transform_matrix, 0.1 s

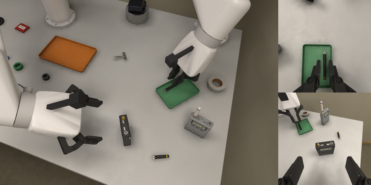R 568 -23 128, -21 80 -56, 97 21 -6, 89. L 355 181 73, 24 -36 -90, -76 -65 6, 18. Camera 764 108 617, -52 -6 -85, -14 99 2
right matrix: -0.070 0.975 -0.211 0.568 0.554 0.214 0.804 -0.023 0.829 -0.061 -0.555 0.128; gripper: 0.089
left matrix: 0.601 -0.762 0.241 0.355 -0.672 -0.645 -0.363 0.181 0.432 0.056 -0.900 0.073; gripper: 0.018

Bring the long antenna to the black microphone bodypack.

right matrix: -0.116 0.955 -0.272 0.573 0.440 0.295 0.848 -0.015 0.891 -0.022 -0.454 0.095
left matrix: 0.602 -0.761 0.243 0.355 -0.672 -0.647 -0.361 0.181 0.432 0.054 -0.900 0.073
